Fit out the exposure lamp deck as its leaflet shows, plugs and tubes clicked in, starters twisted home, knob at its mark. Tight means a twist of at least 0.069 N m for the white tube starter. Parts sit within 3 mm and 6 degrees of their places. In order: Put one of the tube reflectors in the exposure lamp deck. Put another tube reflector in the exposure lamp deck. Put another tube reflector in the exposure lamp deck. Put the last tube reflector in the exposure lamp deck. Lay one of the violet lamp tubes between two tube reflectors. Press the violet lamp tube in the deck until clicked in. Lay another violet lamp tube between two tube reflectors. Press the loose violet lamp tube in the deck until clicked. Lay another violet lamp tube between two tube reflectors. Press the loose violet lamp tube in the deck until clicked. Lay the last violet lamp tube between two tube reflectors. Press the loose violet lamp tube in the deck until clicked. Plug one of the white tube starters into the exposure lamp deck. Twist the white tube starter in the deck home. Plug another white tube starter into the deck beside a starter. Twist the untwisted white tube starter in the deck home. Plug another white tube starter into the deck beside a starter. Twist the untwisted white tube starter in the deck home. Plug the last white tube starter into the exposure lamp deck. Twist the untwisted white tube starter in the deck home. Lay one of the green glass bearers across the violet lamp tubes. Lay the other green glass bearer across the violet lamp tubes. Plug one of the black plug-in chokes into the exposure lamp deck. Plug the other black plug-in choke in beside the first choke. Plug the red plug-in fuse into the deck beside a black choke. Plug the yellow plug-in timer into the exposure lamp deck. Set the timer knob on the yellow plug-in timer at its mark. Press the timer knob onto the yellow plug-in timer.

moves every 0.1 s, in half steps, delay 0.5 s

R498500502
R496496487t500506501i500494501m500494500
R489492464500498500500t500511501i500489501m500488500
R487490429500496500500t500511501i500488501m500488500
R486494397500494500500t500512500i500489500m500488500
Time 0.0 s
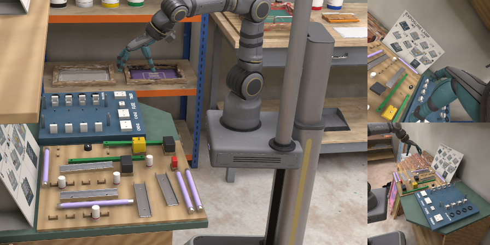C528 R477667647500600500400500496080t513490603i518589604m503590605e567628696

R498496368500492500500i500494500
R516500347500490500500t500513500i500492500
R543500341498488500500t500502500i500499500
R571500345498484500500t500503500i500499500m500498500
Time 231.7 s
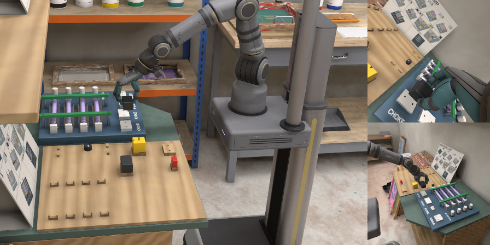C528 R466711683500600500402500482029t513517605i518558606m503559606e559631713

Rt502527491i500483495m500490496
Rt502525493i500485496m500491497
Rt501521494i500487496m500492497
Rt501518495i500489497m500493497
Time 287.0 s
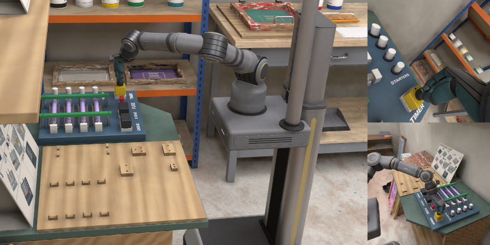C528 R454718747499600501459499591004t513530605i518546604m503547604e535661687

R500496500t500503499m501502502
R500494500
Rt500501500i500505501
Rt500499500i500502500
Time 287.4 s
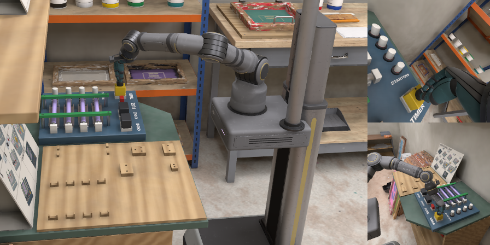C528 R454718747499600501459499591004t513530605i518546604m503547605e535661687

R499498502i500498499m499500499
Ri500497499m499499499
hold
R499484502t500494501i500504500m500505500
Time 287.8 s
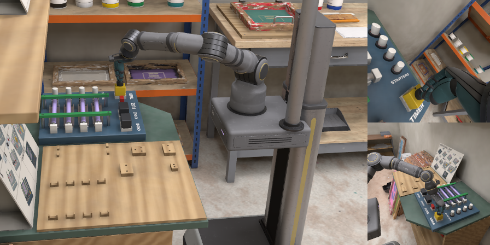C528 R454718746500600500460500591004t513532604i518550606m504548606e535661687

R500458500t500489500i500510500m500511500
R501428498t500484500i500515500m500516500e511482504
R505406491t500482500i500518500m500518500e515476505
R510402482t500481500i500518500m500518500
R515412471
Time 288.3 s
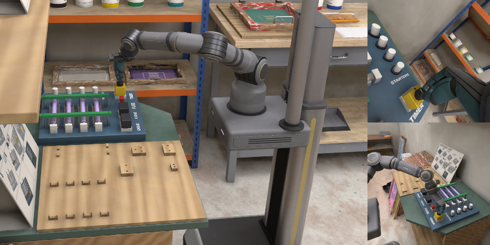C528 R454718746500600500460500591004t513531604i518548605m503548606e535660687

R518434462
R519456458
R518476464
R512490476
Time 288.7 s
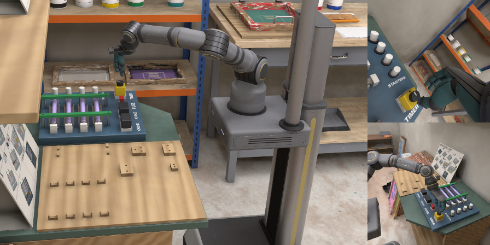C528 R454709746500600500460500591034t513516605i518563606m503563606e537658687

hold
hold
hold
hold
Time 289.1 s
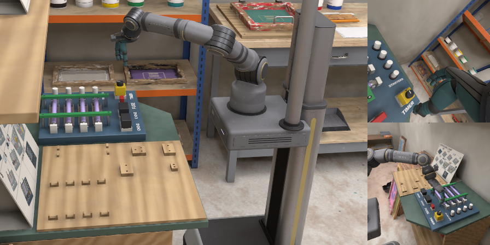C528 R457696740500600500460500591059t513503605i518575605m503575606e543654686

hold
hold
hold
hold
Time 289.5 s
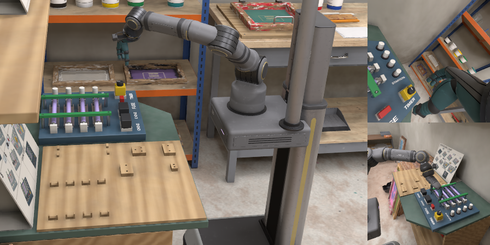C528 R458695737500600500460500591059t513503605i518575605m503575606e544654685

hold
hold
hold
hold
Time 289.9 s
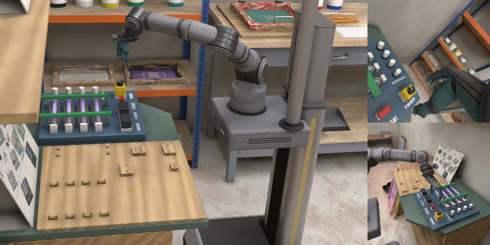C528 R458695737500600500460500591059t513503605i518575605m503575606e544654685

hold
hold
